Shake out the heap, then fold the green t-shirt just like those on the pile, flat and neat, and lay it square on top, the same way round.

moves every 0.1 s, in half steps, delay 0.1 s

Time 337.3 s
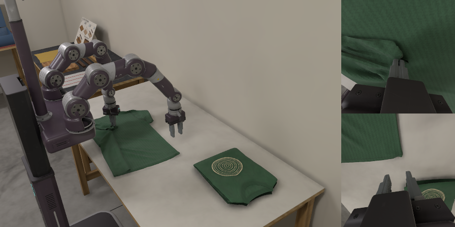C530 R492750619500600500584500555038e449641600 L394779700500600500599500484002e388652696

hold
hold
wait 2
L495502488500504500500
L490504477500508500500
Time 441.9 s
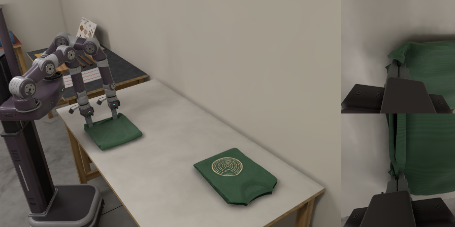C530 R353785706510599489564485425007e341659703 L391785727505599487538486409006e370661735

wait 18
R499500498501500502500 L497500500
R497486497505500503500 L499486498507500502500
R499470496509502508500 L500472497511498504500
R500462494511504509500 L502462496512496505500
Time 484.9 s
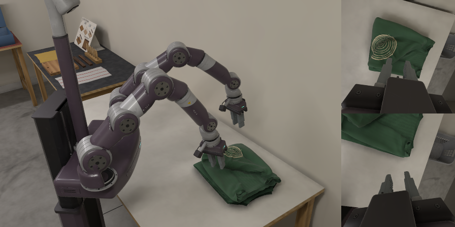C530 R536729525520598508583488446030e481620503 L568717587517598502553492416030e499624579

hold
R492504470497500503500 L469520495501500504506
R484508442497500505500 L441544493499500508500
R482510431497500505500 L434554491499500508500
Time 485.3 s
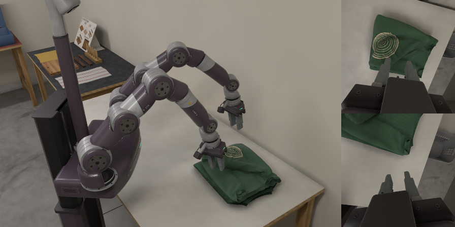C530 R534730519518598507583489446030e482620500 L562723586514599502554494416036e499624579

R481512429497500505500 L434554491499500508500
R480514432495500507500 L432554493499500508500
R482512434495500507500 L434554494498500510500
R480512432495500507500 L434554494498500510500
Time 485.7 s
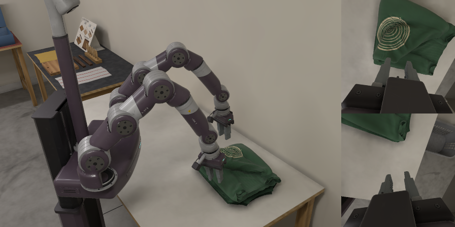C530 R531733505513599504584491446030e483619493 L548735585508600501554497416036e499625580

R482512431495500504500 L432554493499500508500
R483512432495500504500 L432552493499500508500
R482510436495500507500 L438548493499500508500
R487506461 L461530495500500506500
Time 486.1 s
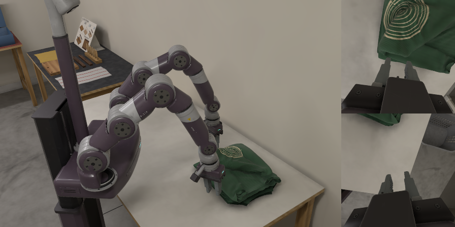C530 R527736490509600502584493447030e485619485 L534747584501600500554499416036e500629580

L485510498500500503500
hold
hold
R499498498
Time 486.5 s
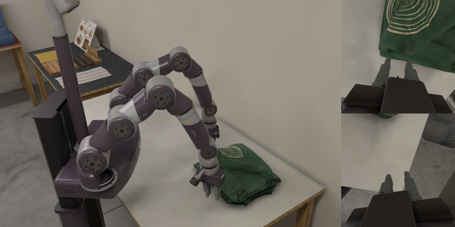C530 R527736489508600501584493447030e485619485 L533749584500600500554500416036e501630580

hold
L502498499
hold
hold
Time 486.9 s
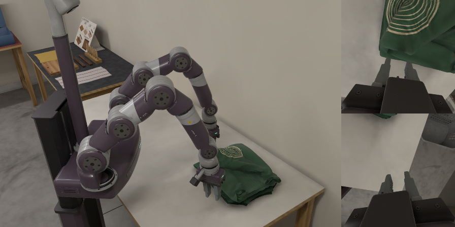C530 R527736489508600501584493447030e485620485 L533749584500600500554500416036e501630580

hold
R497498500 L495498497500516500500
L489498494500530500500
L488498492500536500500
L488500492500538500500
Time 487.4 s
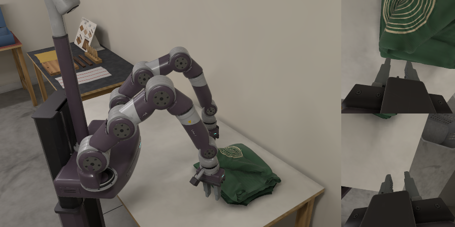C530 R527736489508600501584493447030e485619485 L532749583500600500541500409036e500629579

L489500494500536500500
L488500495500536500500
L489500494500536500500
L490500495499536498500
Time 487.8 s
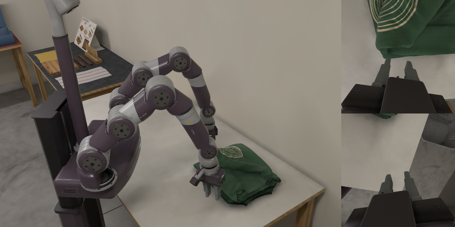C530 R527736489508600501584493447030e485619485 L530749581500600500511500401036e500629579

L492500497499536498500
L492500497500536500500
L493500495500536500500
L493502495500536500500
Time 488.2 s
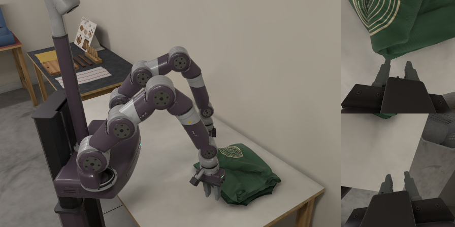C530 R527736489508600501584493447030e485619485 L529750581500600500487500401036e500629578

L495502497500536500500
L496502498500536500500
L496504498500534500500
L496506498500536500500
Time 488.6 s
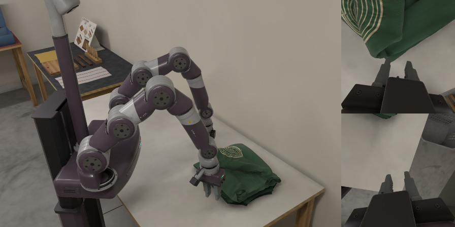C530 R527736489508600501584493447030e485619485 L528750580500600500460500408036e500629578

L496508498500536500500
L496508498500536500500
L496510498500536500500
L497512500500536500500
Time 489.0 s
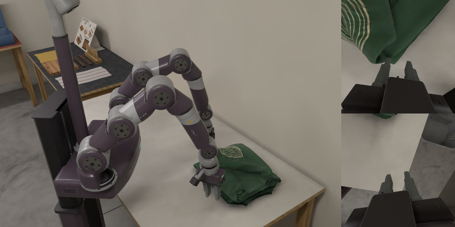C530 R527736489508600501584493447030e485619485 L527753580500600500436500423036e501631578

L497514500499536498500
L496514498499536498497
L496514498500534500497
L499516498500536500500
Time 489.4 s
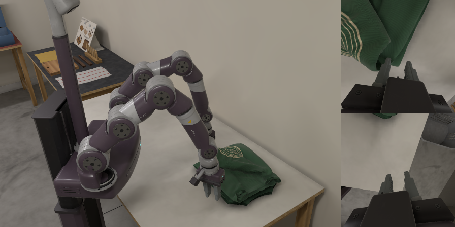C530 R527736489508600501584493447030e485619485 L527756580500600500418500443033e503634578

L499516498500536500500
L497516500502534499500
L497508500502520499500
L497502500500506500500
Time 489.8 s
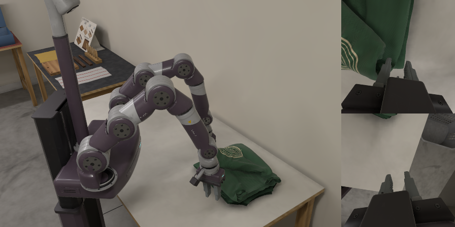C530 R527736489508600501584493447030e485619485 L527760580500600500406500466033e504637578

L499498498
hold
L500498500500500497500
L502502506504500489500
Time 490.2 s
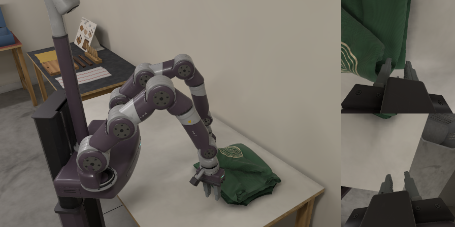C530 R527736489508600501584493447030e485619485 L527760580500600500406501467033e504637578

L505506509507500481500
L508508506507500478500
L510508505507500478503
L509508508507500478500
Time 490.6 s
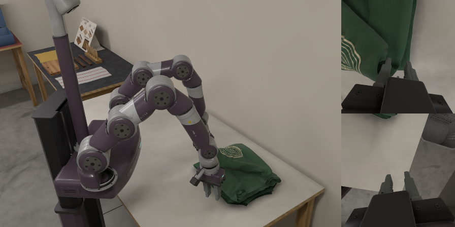C530 R527736489508600501584493447030e485619485 L530762582516599505407517467036e496640577

L505510509507500478500
Re502500499 L505512506508500479500e423546491
Re502500499 L505510506508500482500e441542490
Re502502499 L507510508507498483500e462532496
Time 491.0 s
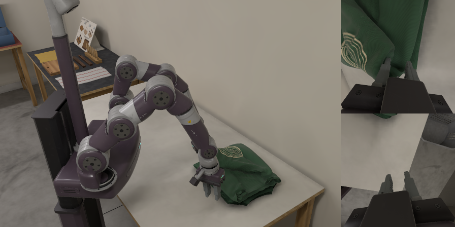C530 R527736489508600501584493447030e485620485 L532764583530595510410531468036e481649575

L508514506e490524501
Re498502501 L510516505502500496500e505522503
L512516508
L514516507
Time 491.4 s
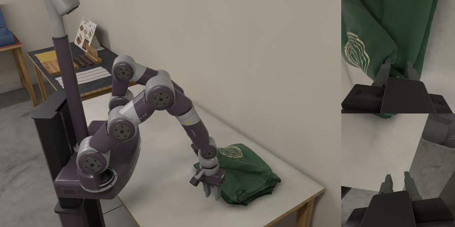C530 R527736489508600501584493447030e485620485 L535767585535593513413538469036e480654576

L515516505
L512514505
hold
L500500500
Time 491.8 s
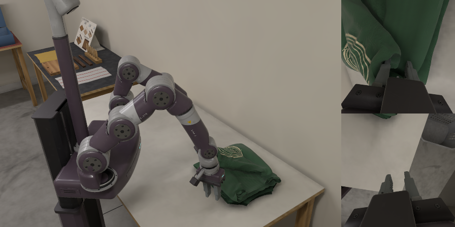C530 R527736489508600501584493447030e485620485 L538771586535593513413538469036e483657576

hold
hold
hold
hold
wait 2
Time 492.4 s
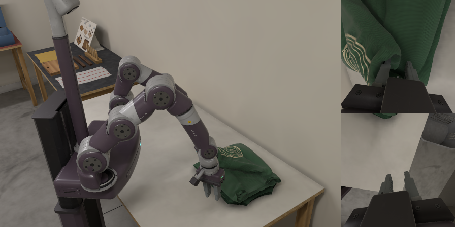C530 R527736489508600501584493447030e485620485 L538771586535593513413538469036e483657576

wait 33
L499498498500500500492
L500500500
L501500502500500500492
hold
L500500500499500498492
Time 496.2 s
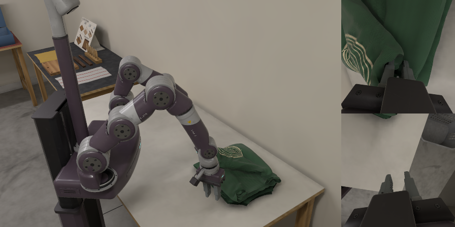C530 R527736489508600501584493447030e485620485 L539771587535593513413538469021e484657576

L500500500
L500500500500500500495
L500500500
L500500500500500500497
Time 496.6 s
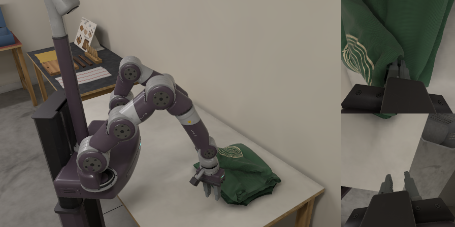C530 R527736489508600501584493447030e485620485 L539771587536593512413538469006e484658577

hold
L497498500500500500505
hold
L499498498500500500497
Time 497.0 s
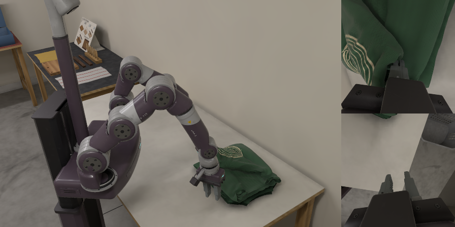C530 R527736489508600501584493447030e485620485 L539771587535593512413537469004e484658577

hold
hold
L498498501502500499504
L498498501502500499497
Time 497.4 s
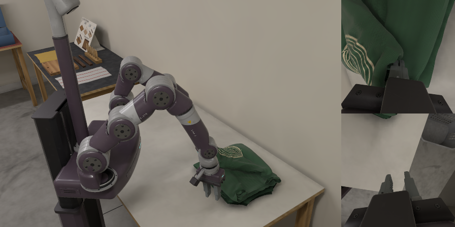C530 R527736489508600501584493447030e485620485 L540771587535593512413537469002e484658577

L497498500500500500500
hold
hold
hold
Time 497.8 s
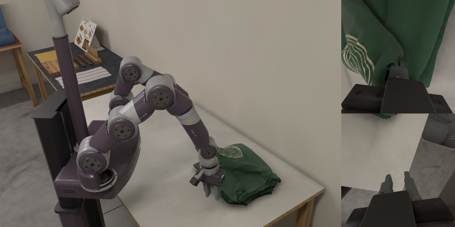C530 R527736489508600501584493447030e485620485 L540771587535593513413538469002e484658577

hold
L493492495494488502500
L486488491490478506500
L485488489487474509500
L487490488487474509500
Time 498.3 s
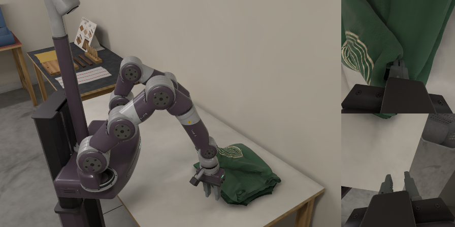C530 R527736489508600501584493447030e485620485 L538770585530595511416532455002e489653577

L488488489487474509500
L487488488487474509500
L487488488487474509500
L489488488488474508500
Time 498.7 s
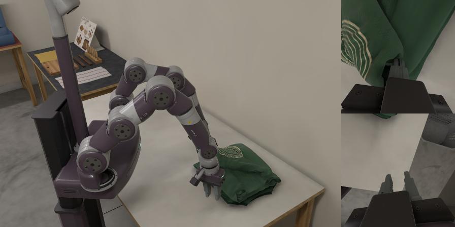C530 R527736489508600501584493447030e485620485 L536768583523597507424522439002e497647577

L491490489490472506500
L492492491494470505500
L493492492495470507500
L494492490494472505500
